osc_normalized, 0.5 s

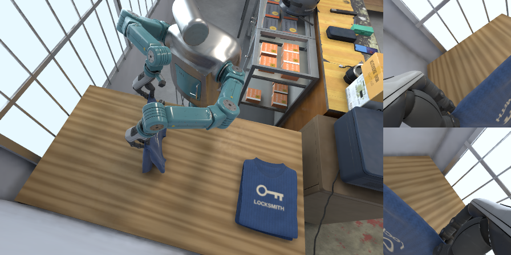R 456 43 337, -12 12 -98, 69 -70 -17, 3, tips 16 30 125, 21 48 125, 5 48 126. L 617 202 336, -13 12 -98, -69 70 18, 1, tips 14 -33 124, 21 -49 125, 3 -50 125. Base. Camera 749 537 1045, -38 -31 -87, -68 73 4

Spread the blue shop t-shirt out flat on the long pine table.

[-0.008, -0.074, 0.286, -0.004, -0.011, 0.261, 1.00, 0.000, 0.000, 0.000, 0.000, 0.000, 0.000, 0.000, 0.000, 0.000, -0.183, 0.076, 0.284, -0.003, -0.004, 0.259, 1.00, 0.000, 0.000, 0.000, 0.000, 0.000, 0.000, 0.000, 0.000, 0.000, 0.000, 0.000, 0.000]
